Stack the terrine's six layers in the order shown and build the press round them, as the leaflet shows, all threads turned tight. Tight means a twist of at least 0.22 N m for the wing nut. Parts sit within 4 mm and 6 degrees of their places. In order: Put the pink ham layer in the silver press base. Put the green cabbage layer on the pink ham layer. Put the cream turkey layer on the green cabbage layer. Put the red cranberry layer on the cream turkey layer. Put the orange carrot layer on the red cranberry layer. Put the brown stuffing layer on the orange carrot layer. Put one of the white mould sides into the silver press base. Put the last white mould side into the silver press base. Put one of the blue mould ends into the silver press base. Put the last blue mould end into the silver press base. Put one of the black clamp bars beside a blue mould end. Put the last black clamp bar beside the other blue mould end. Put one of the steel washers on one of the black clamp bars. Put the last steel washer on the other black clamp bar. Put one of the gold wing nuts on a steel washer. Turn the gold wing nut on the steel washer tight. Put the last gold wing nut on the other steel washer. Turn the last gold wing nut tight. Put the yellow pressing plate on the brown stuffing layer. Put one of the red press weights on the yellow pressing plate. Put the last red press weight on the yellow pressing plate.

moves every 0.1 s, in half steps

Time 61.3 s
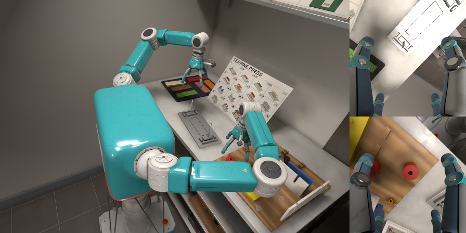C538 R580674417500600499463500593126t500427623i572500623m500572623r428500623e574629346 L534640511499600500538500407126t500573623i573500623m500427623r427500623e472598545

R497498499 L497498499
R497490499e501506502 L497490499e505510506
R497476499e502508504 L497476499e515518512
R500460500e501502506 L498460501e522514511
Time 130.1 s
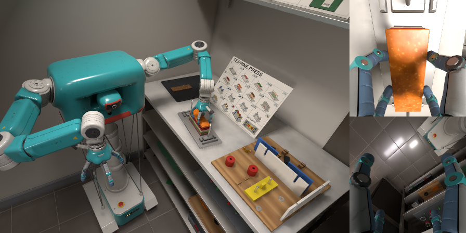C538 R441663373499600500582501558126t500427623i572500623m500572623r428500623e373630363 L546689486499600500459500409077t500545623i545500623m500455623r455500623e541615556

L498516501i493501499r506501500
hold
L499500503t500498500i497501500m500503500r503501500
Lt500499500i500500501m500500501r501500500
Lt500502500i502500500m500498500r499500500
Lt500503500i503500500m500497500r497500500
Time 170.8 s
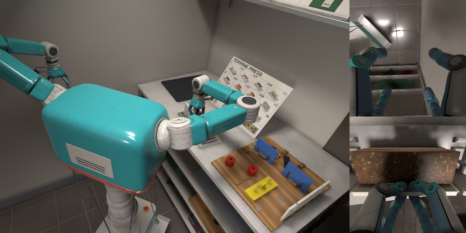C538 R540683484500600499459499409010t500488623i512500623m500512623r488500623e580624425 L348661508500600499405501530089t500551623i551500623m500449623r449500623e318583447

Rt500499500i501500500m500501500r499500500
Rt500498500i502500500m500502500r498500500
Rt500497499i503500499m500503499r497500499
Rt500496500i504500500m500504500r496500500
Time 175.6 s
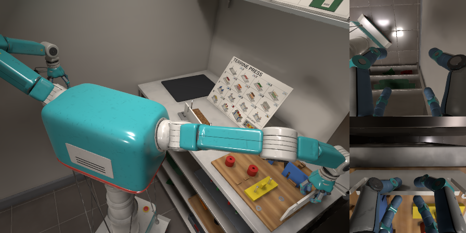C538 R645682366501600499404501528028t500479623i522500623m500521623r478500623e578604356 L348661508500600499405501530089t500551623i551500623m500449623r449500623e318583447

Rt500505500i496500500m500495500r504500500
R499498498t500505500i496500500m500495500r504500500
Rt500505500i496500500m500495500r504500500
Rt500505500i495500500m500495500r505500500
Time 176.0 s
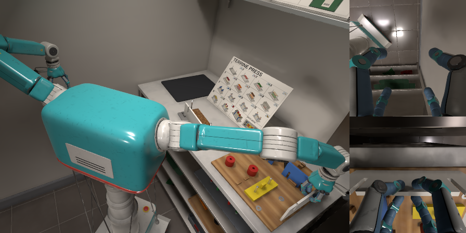C538 R645682365501600499404502528019t500484623i518500623m500517623r482500623e578604356 L348661508500600499405501530089t500551623i551500623m500449623r449500623e318583447

Rt500505500i495500500m500495500r505500500
Rt500505500i495500500m500499500r505500500
Rt500500499i495500500r505500500
R500498500t500499499i495500500r500500499
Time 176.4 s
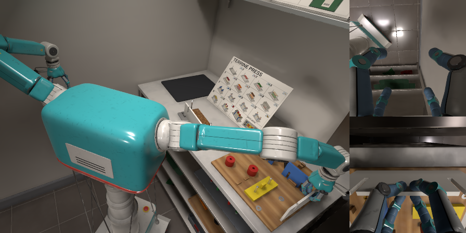C538 R645682365501600499404502528013t500488624i513500624m500515624r486500624e578604356 L348661508500600499405501530089t500551623i551500623m500449623r449500623e318583447

Rt500504498i497500498m500494498r504500498
Rt500509497i493500496m500490496r509500496
Rt500512495i488500493m500485493r514500493
R500496500i487500493m500485492r515500492
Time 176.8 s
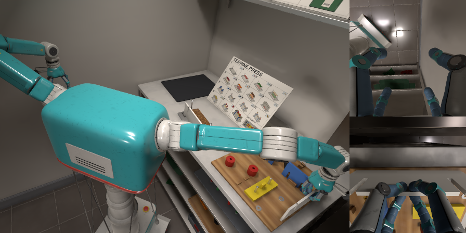C538 R645682366501600499404501528010t500489623i511500623m500513623r487500623e578604356 L348661508500600499405501530089t500551623i551500623m500449623r449500623e318583447

R500480500i488500493
R500462500
R499440498
R498422501e486490482
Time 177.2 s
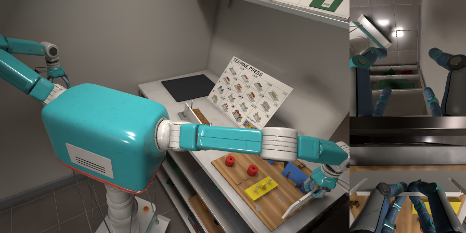C538 R645677366501600499404501527009t500490623i511500623m500513623r487500623e576602354 L348661508500600499405501530089t500551623i551500623m500449623r449500623e318583447

R495402507
R486394521500498500500
R463412550498484501500
R441444582498470501500
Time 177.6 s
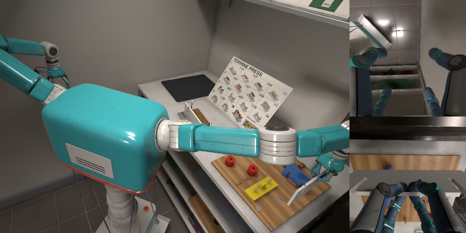C538 R641656371501600499403501523009t500490623i511500622m500513623r487500623e572598350 L348661508500600499405501530089t500551623i551500623m500449623r449500623e318583447

R431474598498464501500
R426492602498464501500
R427502604500466500500
R427502604500466500500e510508506
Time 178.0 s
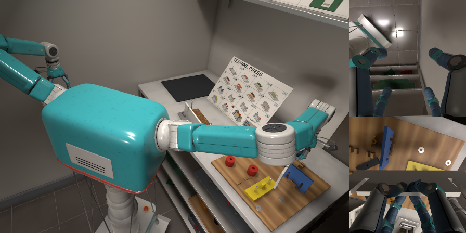C538 R626653393502600498400502497009t500490623i511500622m500513623r487500623e570596349 L348661508500600499405501530089t500551623i551500623m500449623r449500623e318583447

R426502605500466500500
R426500605500466500500
R427502604498466501500
R427500604498466501500
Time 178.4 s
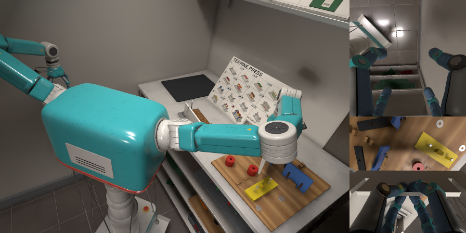C538 R610654416503600497404502471009t500490623i511500622m500513623r487500623e575598354 L348661508500600499405501530089t500551623i551500623m500449623r449500623e318583447

R427500604500466500500
R426500602500468500500
R426502602500468500500
R426502605498466501500
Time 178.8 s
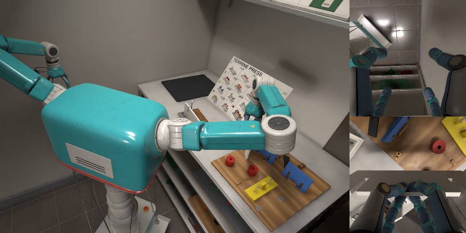C538 R594655439504600497414502448009t500490623i511500622m500513623r487500623e583605369 L348661508500600499405501530089t500551623i551500623m500449623r449500623e318583447

R426500605498466501500i489499494m499486493r514499493
R427500604499466498500i489499494m499486493r514499493e518526610
R426502602499466498500i489499494m499486493r514499493
R426500602500466500500i489499494m499486493r514499493
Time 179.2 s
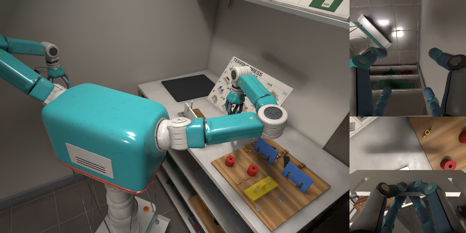C538 R578656462505600496431501428009t500490623i511500622m500513623r487500623e587611393 L348661508500600499405501530089t500551623i551500623m500449623r449500623e318583447

R426502602500466500500i489499494m499486493r514499493
R426504602498466501500i489499494m499486493r514499492
R427514600498466501500i489499494m498486492r514499492
R434528592498468501500i489499494m498486492r514499492
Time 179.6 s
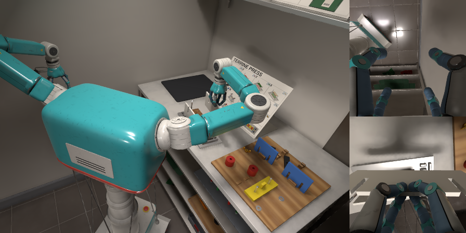C538 R565658482505600496448499414009t500490623i511500622m500513623r487500623e582616419 L348661508500600499405501530089t500551623i551500623m500449623r449500623e318583447

R457552560496480502500i489499494m498486493r514499493
R479568529496492505500i489499494m498487493r514499493
R495560507i489499494m498487493r513499493
R500540500499500503500i489499494m498487493r514499492
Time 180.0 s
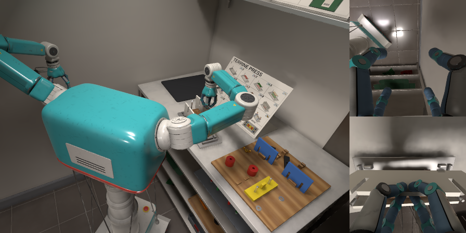C538 R557671493503600494460495409009t500490623i511500622m500513623r487500623e578623429 L348661508500600499405501530089t500551623i551500623m500449623r449500623e318583447

R499518498i489499494m498486493r514499492
R499504498i489499494m498486493r514499492
Ri489499494m498486493r514499493
Ri489499494m498486493r514499493
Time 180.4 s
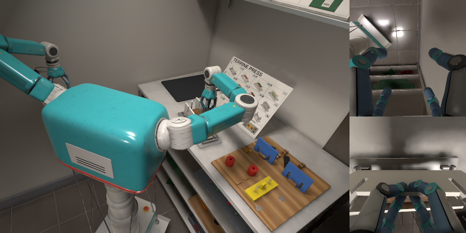C538 R557674493503600493460495409009t500490623i511500622m500513623r487500623e578624429 L348661508500600499405501530089t500551623i551500623m500449623r449500623e318583447

R498496496i489499494m498486492r514499492
R493500495501502502500i489499494m498486492r514499492
R487502493502504504500i489499494m498486493r514499492
R489506496i489499494m498487493r514499492
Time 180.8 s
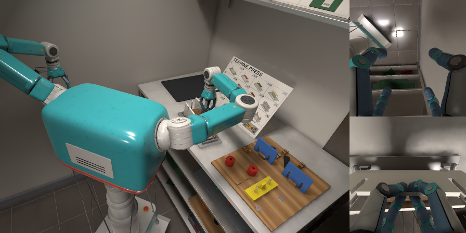C538 R555675492501600494459495409009t500490623i511500622m500512623r488500623e578625428 L348661508500600499405501530089t500551623i551500623m500449623r449500623e318583447

R495510498i489499494m498487493r514499492
R497512499i489499494m498487493r514499492
R500510500i489499494m498487493r514499492
R499508503i489499494m498487493r514499492
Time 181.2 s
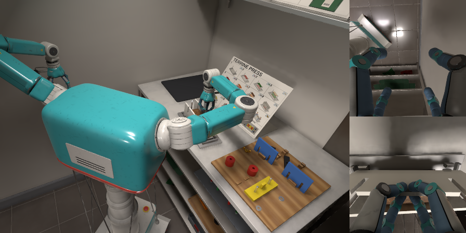C538 R555678492501600494458495409009t500490623i511500622m500512623r488500623e578626428 L348661508500600499405501530089t500551623i551500623m500449623r449500623e318583447

R497506504i489499494m498487493r514499492
R498508501503500501500i489499494m498487493r514499492
R500508496505500502500i489499494m498487493r514499492
R501508493508500503500i489499494m498487493r514499492
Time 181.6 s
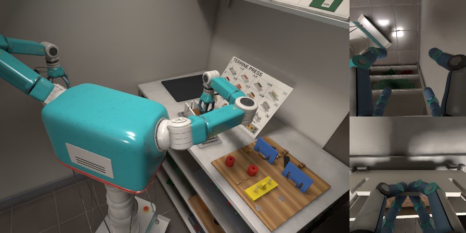C538 R555680493500600496458496409009t500490623i511500623m500512623r488500623e579627427 L348661508500600499405501530089t500551623i551500623m500449623r449500623e318583447

R503510492508500503500i489499494m498487493r514499492
R504508494508500503500i489499494m498487493r514499492
R502504495i489499494m498487493r514499492
R500500496i489499494m498487492r514499492
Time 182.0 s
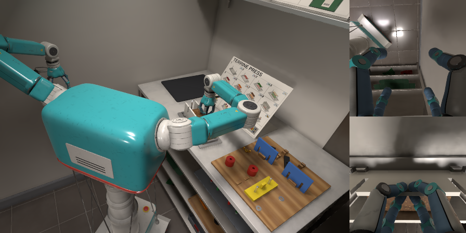C538 R555682491499600501458500409009t500490623i511500623m500512623r488500623e581629424 L348661508500600499405501530089t500551623i551500623m500449623r449500623e318583447

Ri489499494m498487493r514499492
Ri489498494m498487493r514499492
Ri489498494m498487493r514499492
Rt500507497i492499496m498490495r511499495
Rt500502499i497500499m499497499r504500499
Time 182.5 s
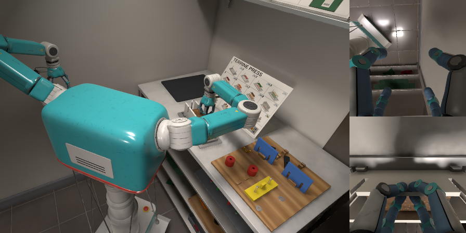C538 R555682491499600501458500409011t500489624i512500623m500513623r487500624e581629423 L348661508500600499405501530089t500551623i551500623m500449623r449500623e318583447

Rt500499500i501500500m500501500r499500500
Rt500498500i502500500m500502500r498500500
Rt500497499i503500499m500503499r497500499
Rt500496500i504500500m500504500r496500500
Rt500492500i507500500m500507500r493500500
Rt500494500m500505500
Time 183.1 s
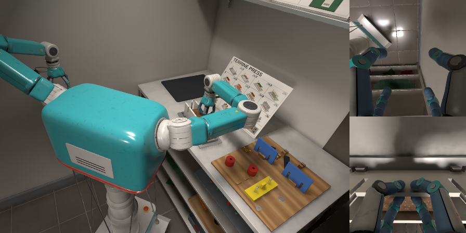C538 R555683491499600501458500409021t500484623i516500623m500518623r482500623e581629423 L348661508500600499405501530089t500551623i551500623m500449623r449500623e318583447

Rt500497500m500502500r498500500
Ri501500501
R500494500m500499500
R499476498
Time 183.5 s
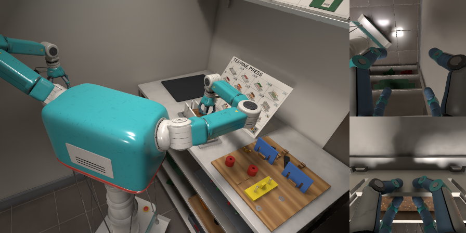C538 R555682491499600501458500409026t500481623i520500623m500520623r480500623e581629423 L348661508500600499405501530089t500551623i551500623m500449623r449500623e318583447

R503458496t500496500i504500500m500504500r496500500
R520454483
R541460466500498500500
R568474441500496500500
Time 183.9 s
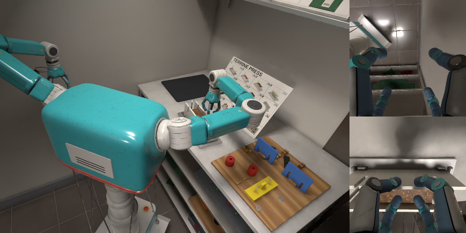C538 R561673486499600501459500409033t500477623i523500623m500523623r476500623e583624419 L348661508500600499405501530089t500551623i551500623m500449623r449500623e318583447

R592488424500492500500
R601494415500492500500
R602496414499492498500
R601496417499494498500
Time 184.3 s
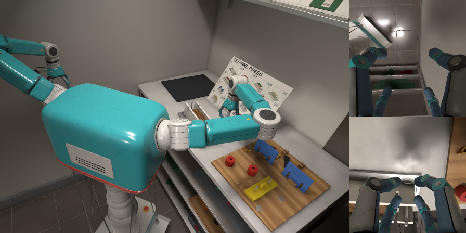C538 R583673468500600501465500406034t500477623i523500623m500524623r476500623e588620399 L348661508500600499405501530089t500551623i551500623m500449623r449500623e318583447

R601496417500494500500
R601494415500494500500
R602494414499492498500
R601496417499492498500
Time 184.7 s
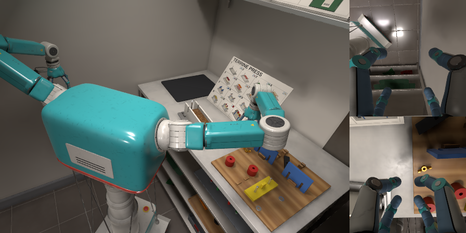C538 R605672450500600500469500405034t500477623i523500623m500524623r476500623e588615382 L348661508500600499405501530089t500551623i551500623m500449623r449500623e318583447

R600498418499492498500
R595498422499494498500
R582502431500494500500
R555512454
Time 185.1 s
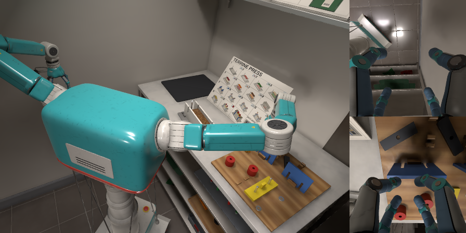C538 R624672434500600500473500404034t500477623i524500623m500524623r476500623e586613374 L348661508500600499405501530089t500551623i551500623m500449623r449500623e318583447

R528520477
R510514493
R503504496
hold
hold
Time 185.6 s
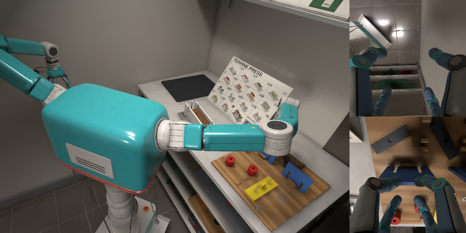C538 R627675432500600500474500403034t500477623i524500623m500524623r476500623e586613373 L348661508500600499405501530089t500551623i551500623m500449623r449500623e318583447

R498508501499500498500
R498518501
R497524499
R499522498
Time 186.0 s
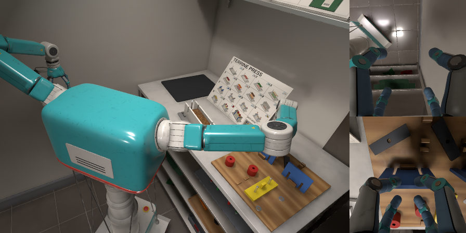C538 R626679433501600500474500403034t500477623i524500623m500524623r476500623e586614374 L348661508500600499405501530089t500551623i551500623m500449623r449500623e318583447

R499518498
R500516500t500505500i495500500m500496500r504500500e500498504
Rm500495500r505500500
R500500500t500506500i494500500m500495500r505500500
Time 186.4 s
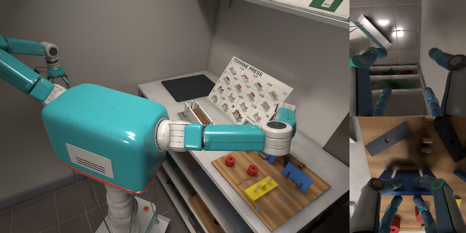C538 R626682433501600500474500403028t500480623i521500624m500521623r478500623e586614374 L348661508500600499405501530089t500551623i551500623m500449623r449500623e318583447

Rt500506500i494500500m500495500r505500500
Rt500505500i494500500m500495500r505500500
Rt500505500i494500500m500495500r505500500
Rt500506500i494500500m500494500r506500500
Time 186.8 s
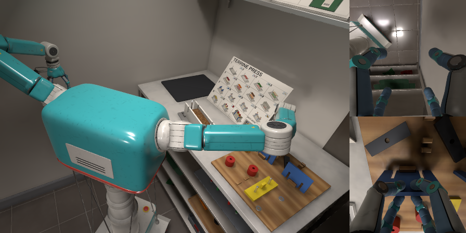C538 R626683433501600500474500403016t500486623i514500624m500516623r484500623e586614374 L348661508500600499405501530089t500551623i551500623m500449623r449500623e318583447

Rt500506500i494500500m500494500r506500500
Rt500500499m500499499r501500499
Rt500504497i493500496m500494496r506500496
Rt500508495i489500493m500489494r511500494
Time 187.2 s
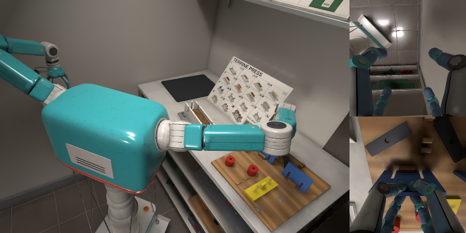C538 R627683433501600500474500403012t500488623i511500624m500514623r486500623e586614374 L348661508500600499405501530089t500551623i551500623m500449623r449500623e318583447

Rt500511494i486500491m500485492r515500492
R499494498t500509495m500486493r514500493
R499480498
R500462500
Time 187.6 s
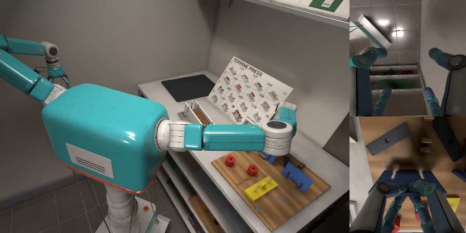C538 R627680432501600500474500403010t500490623i510500623m500513623r487500623e586614374 L348661508500600499405501530089t500551623i551500623m500449623r449500623e318583447

R498448501
R494440505499498498500
R469440527500486500500
R439446551500472500500
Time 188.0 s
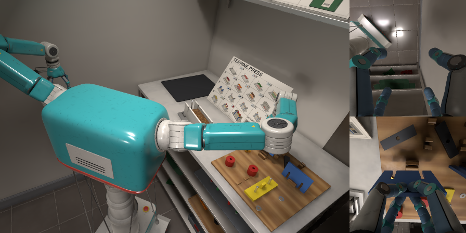C538 R624670435501600500478500402010t500490623i510500623m500513623r487500623e586611374 L348661508500600499405501530089t500551623i551500623m500449623r449500623e318583447

R416458569500462500500
R407466581500456500500
R404470585501452502500
R401472584501452502500
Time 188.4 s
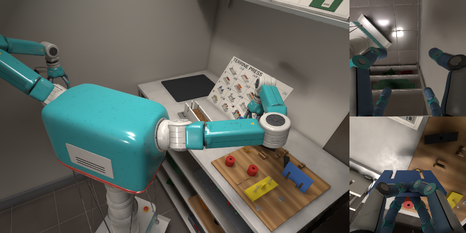C538 R602662454501600500514500401010t500490623i510500623m500513623r487500623e587613382 L348661508500600499405501530089t500551623i551500623m500449623r449500623e318583447

R401472584500454500500
R401472584500454500500
R403474583501454502500
R403474583501454502500e488506591
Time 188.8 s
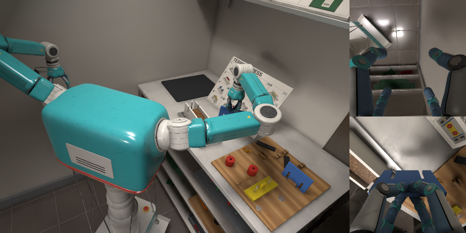C538 R581657473500600500547500412010t500490623i510500623m500513623r487500623e587616399 L348661508500600499405501530089t500551623i551500623m500449623r449500623e318583447

R401472584503454501500e479500600
R401472584503454501500e471500602
R403472583501456502500e462500602
R403474583501454502500e451482599
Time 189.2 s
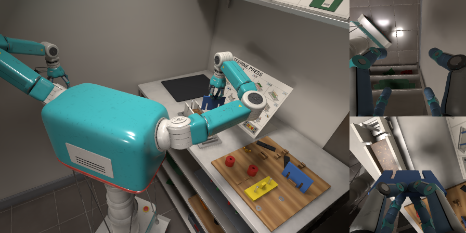C538 R559651491499600501574502433010t500490623i510500623m500513623r487500623e581616421 L348661508500600499405501530089t500551623i551500623m500449623r449500623e318583447

R402478581502450499500e442472594
R406482579502450499500
R426508562502464499500
R451536541504482498500
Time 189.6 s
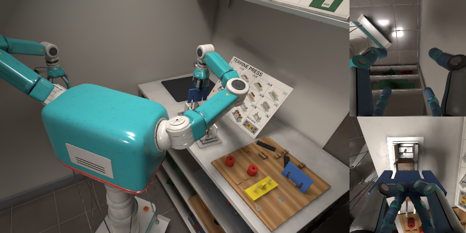C538 R543650506499600501590501457010t500490623i510500623m500513623r487500623e569613440 L347661508500600499405501530089t500551623i551500623m500449623r449500623e318583446

R476544519
R491536505
R499520498503500501500
hold
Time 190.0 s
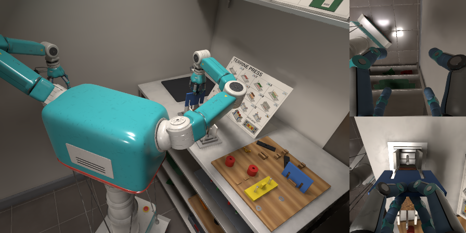C538 R540658508499600503592502460010t500490623i510500623m500513623r487500623e568617442 L348661508500600499405501530089t500551623i551500623m500449623r449500623e318583446

R501498497
hold
Rt500508496m499487493
R500502500497500499500m499487493
R500506500m499487493
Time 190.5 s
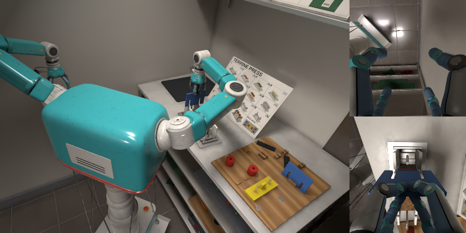C538 R540659508500600502592501460010t500490623i510500623m500513623r487500623e568617442 L348661508500600499405501530089t500551623i551500623m500449623r449500623e318583446

R498508501497500499500m499487493
R499508498m499487493
R499508498m498487493
R499508498m498487493
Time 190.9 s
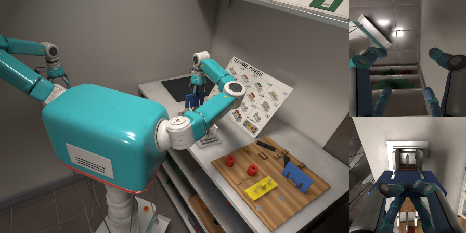C538 R540661508500600501591501460010t500490623i510500623m500513623r487500623e567618442 L348661508500600499405501530089t500551623i551500623m500449623r449500623e318583446

R497508499m498487493
R499508498m498487493
R499508498m498487493
R499508498m498487493
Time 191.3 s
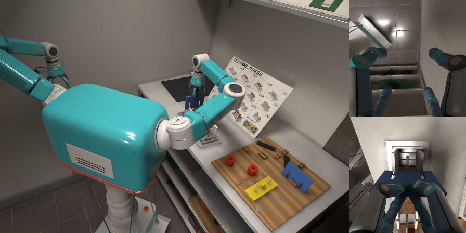C538 R540664508500600501592501460010t500490623i510500623m500513623r487500623e568620442 L348661508500600499405501530089t500551623i551500623m500449623r449500623e318583446

R499508498m498487493
R499508498m498487493
R500508500m498487493
R500508500m498487493
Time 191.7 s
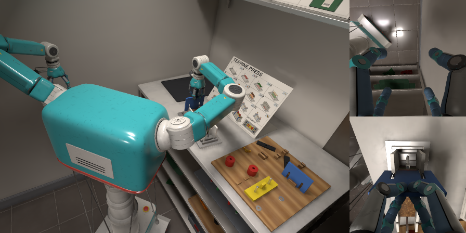C538 R540666508500600501592501460010t500490623i510500623m500513623r487500623e568621442 L348661508500600499405501530089t500551623i551500623m500449623r449500623e318583446

R499508498m498487493
R499508498m498487493
R499508498m498487493
R499510498m498487493
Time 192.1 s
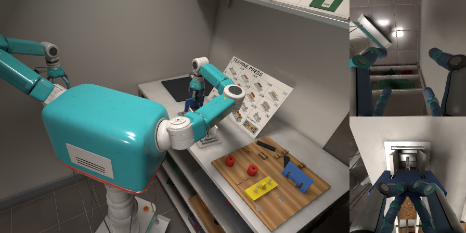C538 R540669508500600501592501460010t500490623i510500623m500513623r487500623e568622442 L348661508500600499405501530089t500551623i551500623m500449623r449500623e318583446

R499510498m498487493
R500508500m498487493
R500508500m498487493
R499508498i488500493m498487493
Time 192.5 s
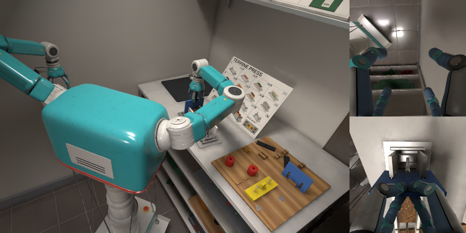C538 R540671508500600501592501460010t500490623i510500623m500513623r487500623e568623442 L348661508500600499405501530089t500551623i551500623m500449623r449500623e318583446

R499508498m498487493
R501508497m498487493
R501508497m498487493
R499508498m498487493
